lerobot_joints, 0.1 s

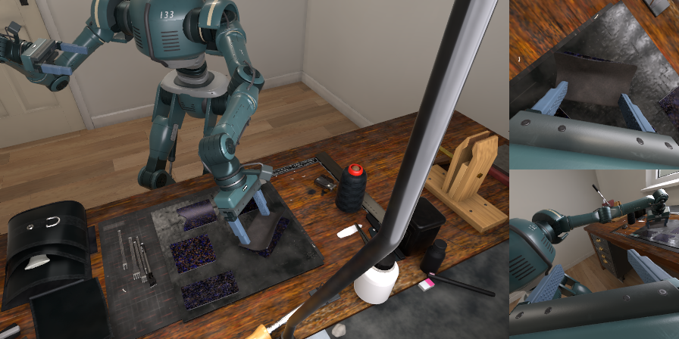R joints 47 32 -19 102 -53 89 -41, 391 -90 259, -34 93 -17, 94 33 -9, 110. L joints 75 37 -58 34 -139 86 76, 607 539 28, 6 41 -91, 99 -13 0, 88. Torso joints 347. Camera 1104 742 649, -71 -28 -64, -36 93 -2
{"right_j1.pos": 46.6, "right_j2.pos": 31.7, "right_j3.pos": -19.4, "right_j4.pos": 101.5, "right_j5.pos": -52.9, "right_j6.pos": 88.6, "right_j7.pos": -41.1, "right_grip.pos": 100, "left_j1.pos": 74.7, "left_j2.pos": 36.9, "left_j3.pos": -58.2, "left_j4.pos": 33.7, "left_j5.pos": -138.6, "left_j6.pos": 85.8, "left_j7.pos": 75.8, "left_grip.pos": 80, "t1.pos": 347.1}

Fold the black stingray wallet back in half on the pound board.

{"right_j1.pos": 46.7, "right_j2.pos": 31.8, "right_j3.pos": -19.4, "right_j4.pos": 101.6, "right_j5.pos": -52.8, "right_j6.pos": 88.6, "right_j7.pos": -41.0, "right_grip.pos": 100, "left_j1.pos": 75.4, "left_j2.pos": 37.9, "left_j3.pos": -58.2, "left_j4.pos": 36.2, "left_j5.pos": -138.2, "left_j6.pos": 88.0, "left_j7.pos": 76.4, "left_grip.pos": 80, "t1.pos": 346.3}
